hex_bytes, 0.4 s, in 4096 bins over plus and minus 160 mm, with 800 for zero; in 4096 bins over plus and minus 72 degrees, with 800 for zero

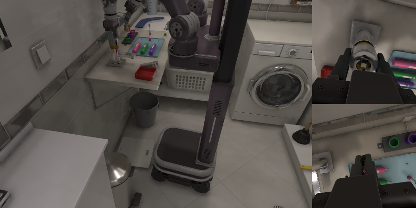R -188 436 1429, -47 88 10, 21 0 98, 9. L -243 489 1219, 0 100 0, 19 0 98, 54. Base. Camera 1491, 0 62 79, 100 -1 0

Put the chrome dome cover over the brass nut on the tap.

800800800800800800FFF7FE80286D800800800875800800800
